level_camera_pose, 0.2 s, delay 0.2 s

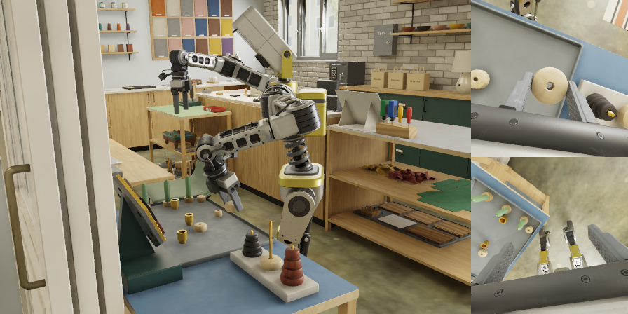R -230 234 1892, 0 100 0, 19 0 98, 110. L -20 465 1338, 34 91 26, 60 0 -80, 50. Base. Camera 1417, -1 23 97, 100 3 0
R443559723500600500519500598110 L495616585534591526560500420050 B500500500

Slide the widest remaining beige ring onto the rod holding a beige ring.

L505610564521591537587500450044
